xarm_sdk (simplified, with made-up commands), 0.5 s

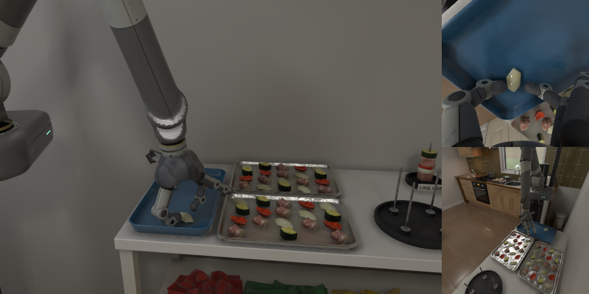R 489 -26 18, 12 9 -99, 78 61 15, 34, tips 0 -30 157, 30 123 159, 0 27 160, -30 125 157. Base. Camera 455 -827 491, 14 93 -35, 99 -15 -1
arm.set_servo_cartesian([489.1, -26.0, 18.2, 171.5, 0.0, 128.3])
arm.set_gripper_position(189)
arm.move_thumb(0.0, -29.7, 157.5)
arm.move_index(30.3, 122.7, 158.8)
arm.move_middle(0.0, 27.4, 160.1)
arm.move_ring(-30.3, 124.6, 157.2)
base.move(0.0, 0.0, 0.0)

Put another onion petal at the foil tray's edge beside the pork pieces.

arm.set_servo_cartesian([489.2, -26.0, 10.7, 171.4, 0.2, 128.3])
arm.set_gripper_position(194)
arm.move_thumb(0.0, -30.2, 157.5)
arm.move_index(30.3, 125.2, 156.4)
arm.move_middle(0.0, 27.2, 160.0)
arm.move_ring(-30.3, 124.5, 157.3)
base.move(-0.2, 0.0, 0.0)
